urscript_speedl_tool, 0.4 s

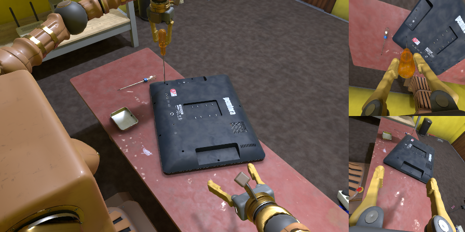R 140 627 355, -29 47 84, 92 -9 37, 100. L -54 560 907, 1 100 0, 91 -1 -42, 31. Camera 846, -1 74 68, 100 1 0

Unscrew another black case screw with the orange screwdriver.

speedl(in_tool([0.000, 0.000, 0.000, 0.00, 0.00, 0.00]), a=5) # right
rq_move(0) # right
speedl(in_tool([0.017, 0.000, 0.000, -0.01, -0.01, 0.18]), a=5) # left
rq_move(199) # left
